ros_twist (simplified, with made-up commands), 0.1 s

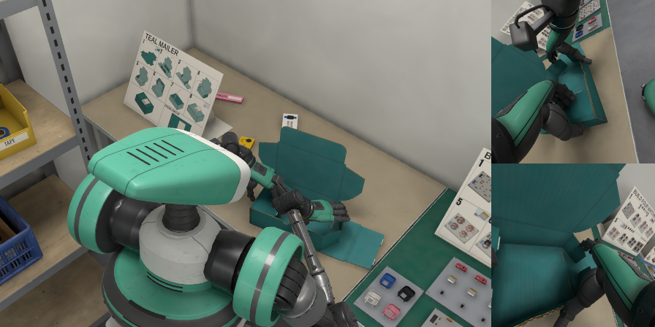R 461 -179 59, 9 -3 -100, 78 -62 9, 96, tips 15 -36 106, 21 128 109, 4 129 109, -12 129 106, -30 123 86. L 461 0 80, 1 0 -100, -19 98 0, 48, tips 15 -15 124, 21 -81 126, 4 -77 124, -13 -79 122, -28 -81 109. Base. Camera -517 -415 1269, 64 31 -70, 44 -90 0

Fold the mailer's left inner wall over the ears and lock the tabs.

right_twist: {linear: {x: 0.000, y: 0.000, z: 0.000}, angular: {x: 0.00, y: 0.00, z: 0.00}}
right_gripper: {position: 0.096}
right_thumb: {thumb_x: 0.000, thumb_y: 0.000, thumb_z: 0.000}
right_index: {index_x: 0.000, index_y: 0.000, index_z: 0.000}
right_middle: {middle_x: 0.000, middle_y: 0.000, middle_z: 0.000}
right_ring: {ring_x: 0.000, ring_y: 0.000, ring_z: 0.000}
right_little: {little_x: 0.000, little_y: 0.000, little_z: 0.000}
left_twist: {linear: {x: 0.000, y: -0.002, z: -0.012}, angular: {x: 0.00, y: 0.00, z: 0.00}}
left_gripper: {position: 0.048}
left_thumb: {thumb_x: 0.000, thumb_y: 0.000, thumb_z: 0.000}
left_index: {index_x: 0.000, index_y: 0.012, index_z: -0.004}
left_middle: {middle_x: 0.000, middle_y: 0.000, middle_z: 0.000}
left_ring: {ring_x: 0.000, ring_y: 0.000, ring_z: 0.000}
left_little: {little_x: 0.000, little_y: 0.000, little_z: 0.000}
cmd_vel: {linear: {x: 0.000, y: 0.000}, angular: {z: 0.00}}
